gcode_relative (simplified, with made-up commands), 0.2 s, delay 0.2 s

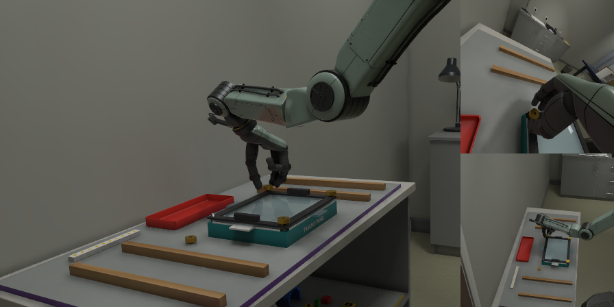R 490 -465 87, 1 0 -100, -76 -65 0, 31, tips 19 31 148, 31 81 149, 8 81 150, -13 48 80. Base. Camera 275 878 370, 22 -96 -15, -97 -22 -6

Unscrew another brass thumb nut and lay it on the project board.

G91 G1 X-0.8 Y-0.2 Z-2.5 A-0.2 B0.3 C-5.9 S30.6
